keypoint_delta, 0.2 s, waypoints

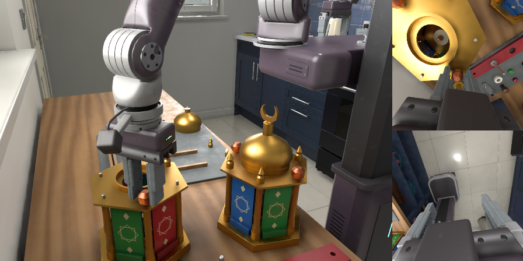R 506 136 1221, 0 100 0, 92 0 39, 94. L -83 294 438, 1 100 1, 90 0 -44, 30. Base. Camera 464, 0 39 92, 100 0 0

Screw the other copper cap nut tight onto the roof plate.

R500500500 L499495499512500509489500491 B500500500
